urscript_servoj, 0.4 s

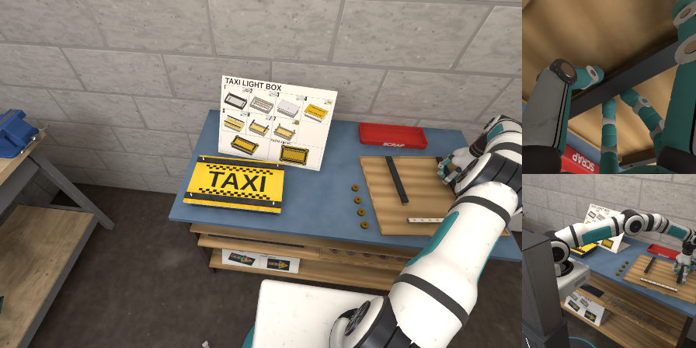R joints 36 71 42 2 66 -134, 665 -427 28, 3 1 -100, -14 99 1, 29, tips 0 -24 147, 92 -30 143, 13 18 146, -13 18 146, -92 -30 143. Torso joints 718. Base. Head 8 53. Camera 17 194 796, 59 8 -80, 14 -99 0
servoj([0.6242, 1.2395, 0.7325, 0.0285, 1.1508, -2.3426])
rq_move(208)
set_thumb([0.000, -0.024, 0.147])
set_index([0.092, -0.030, 0.143])
set_middle([0.013, 0.018, 0.146])
set_ring([-0.013, 0.018, 0.146])
set_little([-0.092, -0.030, 0.143])
set_torso([0.718])
set_base([0.000, 0.000, 0.0000])
set_head([0.1396, 0.9263])

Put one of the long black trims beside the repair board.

servoj([0.6244, 1.2249, 0.7381, 0.0286, 1.1597, -2.3426])
rq_move(196)
set_thumb([0.000, -0.027, 0.147])
set_index([0.112, -0.037, 0.130])
set_middle([0.016, 0.021, 0.147])
set_ring([-0.015, 0.021, 0.147])
set_little([-0.112, -0.036, 0.130])
set_base([0.000, 0.000, -0.0001])
set_head([0.1379, 0.9261])
